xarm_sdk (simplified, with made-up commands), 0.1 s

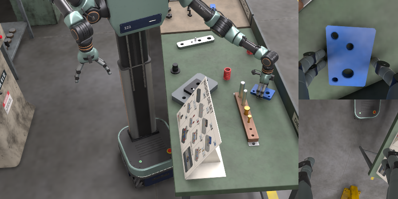R 397 -331 1360, 0 0 -100, 0 100 0, 126, tips 0 -75 146, 12 74 147, -12 74 147. L 458 591 940, 0 0 -100, -58 82 0, 87, tips 0 53 146, 12 -51 146, -12 -51 146. Base. Camera 1628 -456 2358, -68 21 -70, 36 93 -7
right.set_servo_cartesian([397.4, -331.2, 1360.3, 179.8, -0.1, -180.0])
right.set_gripper_position(850)
right.move_thumb(0.0, -74.9, 145.6)
right.move_index(11.5, 73.7, 146.7)
right.move_middle(-11.5, 73.7, 146.7)
left.set_servo_cartesian([458.0, 590.7, 940.2, 180.0, 0.1, -144.7])
left.set_gripper_position(585)
left.move_thumb(0.0, 52.5, 145.5)
left.move_index(11.5, -51.4, 146.5)
left.move_middle(-11.5, -51.3, 146.5)
base.move(0.0, 0.0, 0.0)

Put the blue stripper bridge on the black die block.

right.set_servo_cartesian([397.4, -331.1, 1360.3, 179.9, 0.0, -180.0])
right.move_index(11.5, 73.6, 146.8)
right.move_middle(-11.5, 73.6, 146.8)
left.set_servo_cartesian([457.9, 590.8, 940.5, 180.0, 0.1, -144.7])
left.set_gripper_position(526)
left.move_thumb(0.0, 47.6, 145.5)
left.move_index(11.5, -46.4, 146.5)
left.move_middle(-11.5, -46.3, 146.5)
